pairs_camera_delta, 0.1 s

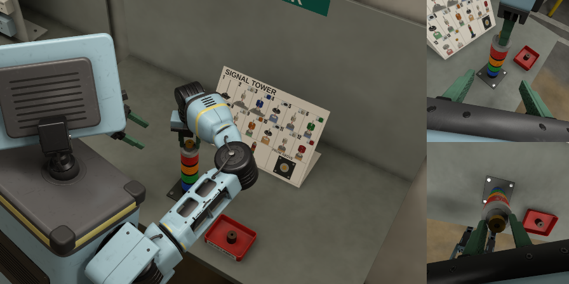R -74 5 1673, -3 67 75, 99 10 -5, 40. L -222 -23 1656, 75 47 47, -5 74 -67, 80. Base. Camera 1521, 3 -66 -75

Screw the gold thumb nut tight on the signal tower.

R: position x=-1 y=-1 z=+0 rotation rx=+0.9 ry=-19.5 rz=-22.1 | L: position x=+0 y=+0 z=+0 | base forward=+0 left=+0 turn_left=+0.0
